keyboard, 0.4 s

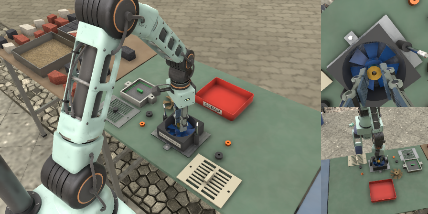R 31 749 716, 0 100 0, -40 0 92, 25. Base. Camera 812, -4 68 73, 100 6 0

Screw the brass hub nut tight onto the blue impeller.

> e51 x10
